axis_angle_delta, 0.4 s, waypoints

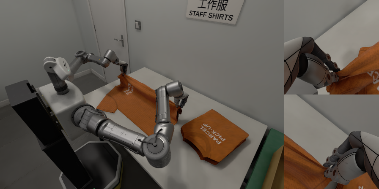R 593 -447 145, 0 0 -100, 100 0 0, 0, tips 17 39 134, 26 53 135, 5 55 136, -11 51 132. L 601 149 143, 0 0 -100, -100 0 0, 0, tips 17 -41 135, 27 -54 136, 3 -51 135, -11 -50 131. Base. Camera -52 -774 792, 53 57 -63, 72 -70 -2

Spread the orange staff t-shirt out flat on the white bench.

right position: -3.0 0.0 3.0; rotation: 0.37 0.93 0.06 0.2; thumb: 0.6 4.1 -2.1; index: -0.7 -2.3 -1.2; middle: 0.0 -1.5 -0.8; ring: 0.0 0.1 0.0
left position: -3.1 0.0 3.0; rotation: 0.27 0.87 -0.40 0.2; thumb: 0.6 -4.2 -2.3; index: -0.9 2.4 -1.2; middle: 0.2 1.1 -0.6; ring: 0.0 -0.2 0.0
